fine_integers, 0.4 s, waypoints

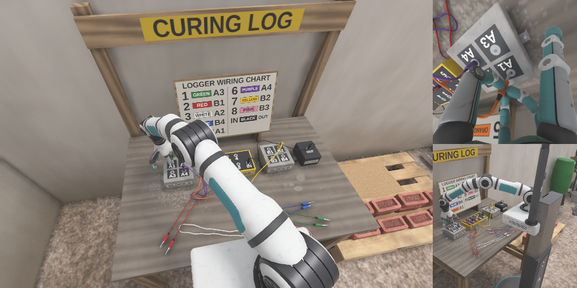R 677 288 116, 1 -20 -98, 100 6 0, 9, tips 0 -13 132, 99 -32 141, 7 9 132, -8 11 132, -89 -29 145. Base. Camera 20 176 976, 63 -12 -76, -18 -98 0
67748,28774,11623,20459,21820,-2061,926,0,-1291,13239,9915,-3222,14055,656,863,13151,-834,1142,13238,-8905,-2866,14498,0,0,0

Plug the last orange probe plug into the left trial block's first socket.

68092,28618,10757,20499,21855,-1945,0,0,-879,12928,10004,-3251,14020,454,665,12954,-472,659,12872,-8913,-2862,14493,0,-6,1
